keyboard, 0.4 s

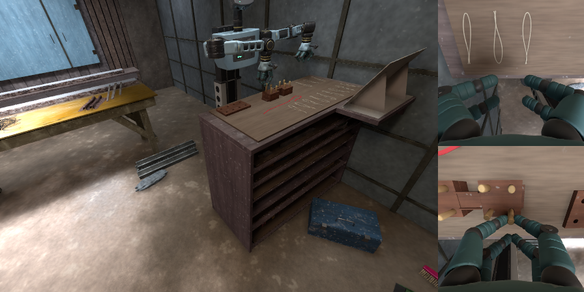R 253 417 1259, 0 100 0, -83 0 -55, 6, tips 18 -11 130, 19 11 131, -19 6 130, -19 -4 130. L 578 379 1521, 0 100 0, -84 0 -55, 34, tips 19 25 109, 19 -25 110, -19 -25 110, -19 25 110. Base. Camera 1403, -5 57 82, 100 8 0

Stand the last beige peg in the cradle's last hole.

R> f3 x6 thumb 0 10 -7 index 0 -16 -14 middle 0 -15 -14 ring 0 15 -15
